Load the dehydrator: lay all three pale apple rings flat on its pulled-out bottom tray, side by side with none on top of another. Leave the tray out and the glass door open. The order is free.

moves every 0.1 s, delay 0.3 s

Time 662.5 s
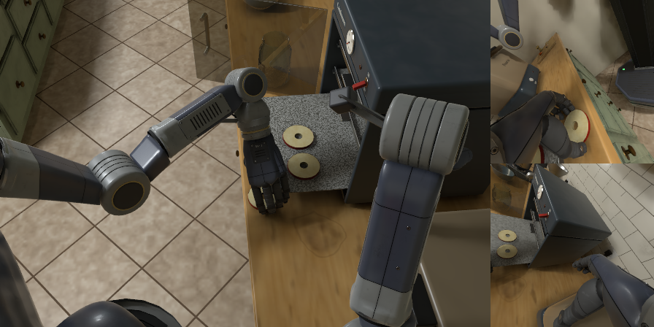C551 R556629349500600500565500576096t515488623i521606624m504606625r487607622l472604602e537644289 L506696389514599501483502599063t515494624i521415626m504416626r488421622l473419609e440659370

L479487493t499496500i500504500m500503500r500501500l500502500
L483486495m500504500r500502500e490508502
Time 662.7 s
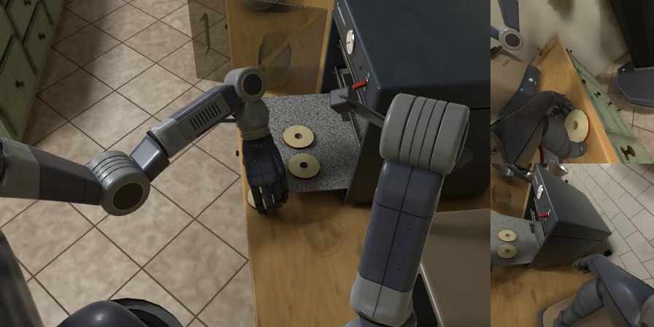C551 R556629349500600500565500576096t515488623i521606624m504606625r487607622l472604602e537644289 L505695388514599500483502599062t515493624i521415626m504417625r488421622l473419609e439661369

L489488497l500502500e488504512
L494493499t500496500m500505500r500502500e492501511
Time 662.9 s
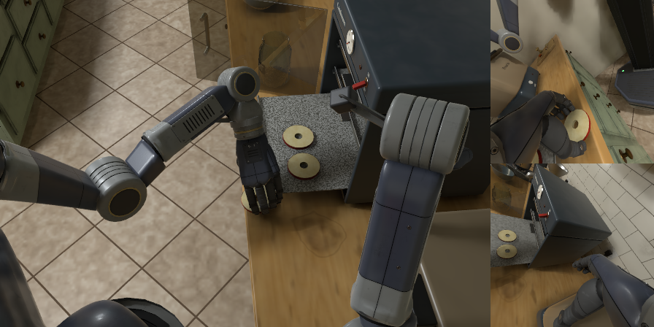C551 R556629349500600500565500576096t515488623i521606624m504606625r487607622l472604602e537644289 L500693387514599501483502599060t515492624i521417626m504416625r488421622l473419609e437664367

Li500501500l500501500e498499505
Lt500495500l500501500
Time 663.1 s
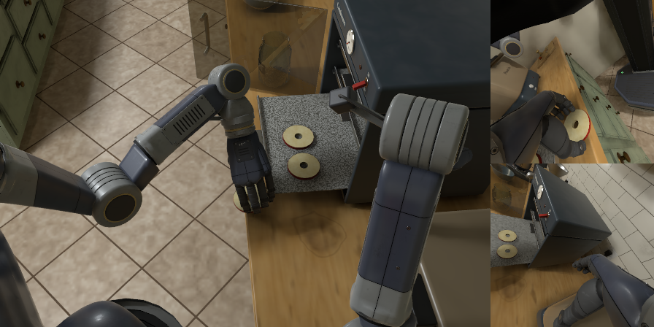C551 R556629348500600500565500576096t515488623i521606624m504606625r487607622l472604602e537644289 L497690386514599501483502599059t515491624i521419626m504417625r488422622l473421609e434665369

hold
L498497500500499500500
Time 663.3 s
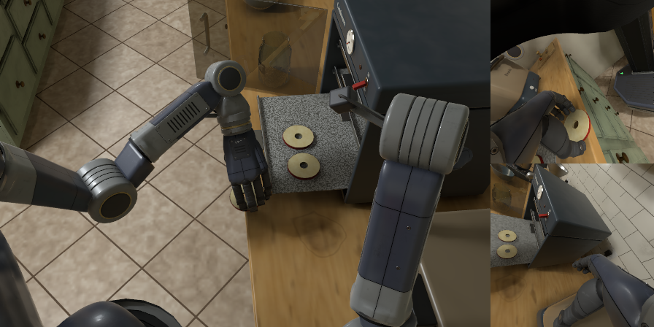C551 R556629349500600500565500576096t515488623i521606624m504606625r487607622l472604602e537644289 L497689386514599501483502599058t515491624i521419626m504417626r488423622l473421609e433665370

L496487502500495500500e495499509
L494477505500491500500e490499516
